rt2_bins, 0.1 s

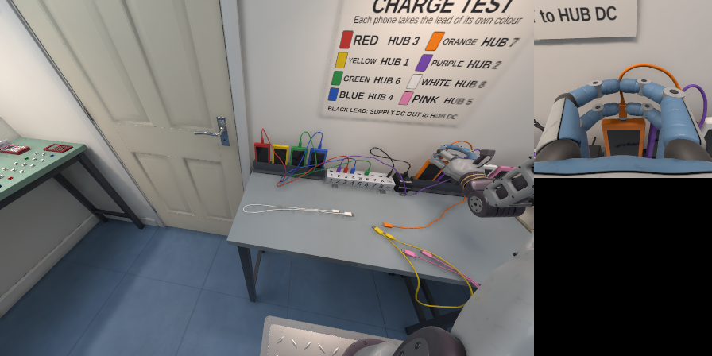R 939 -375 1044, 100 -2 5, -2 -100 0, 0, tips 18 -10 132, 18 3 131, -18 11 130, -18 -13 130. Base. Head 9 42. Camera 282 203 1415, 73 11 -67, 15 -99 0

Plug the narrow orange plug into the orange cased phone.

0 128 128 126 128 128 128 255 128 128 128 128 128 128 128 128 128 128 128 128 128 128 128 128 128
